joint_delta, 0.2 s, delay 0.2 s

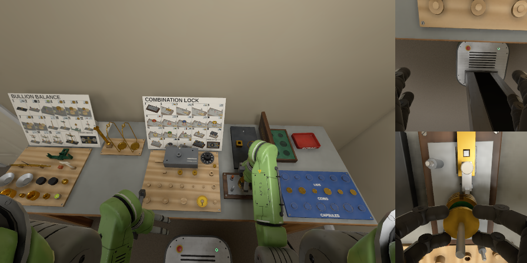R joints 2 -36 60 82 130 135 -52, 386 -209 68, 0 0 -100, -100 1 0, 25, tips 18 -21 130, 18 21 129, -18 21 129, -18 -21 130. L joints -6 -53 24 144 116 153 -149, 188 187 121, 0 0 -100, 0 -100 0, 126, tips 18 74 147, 18 -74 147, -18 -74 147, -18 74 147. Torso joints 788. Base. Camera 106 2 797, 61 2 -79, 2 -100 0

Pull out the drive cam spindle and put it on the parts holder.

R397553511462463552565485t500503498i500497499m500496498r500504498 L500500500499500500499500 B500500500
